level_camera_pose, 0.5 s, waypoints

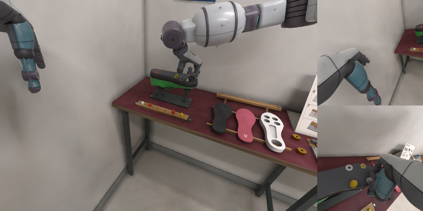R 160 338 709, 0 100 1, 95 0 32, 2, tips 20 42 133, 27 72 134, 9 56 79. L -292 161 350, 0 100 0, 51 0 -86, 119, tips 21 13 152, 30 -130 154, 6 -130 154. Base. Camera 497, 2 58 82, 100 -4 0
R540585427500600501595500532002t500500500i500500500m500500500 L427540338500600500551500414119t500500500i500500500m500500500 B500500500

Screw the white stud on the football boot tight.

R540585427500600500595500532003t500499500i500501500
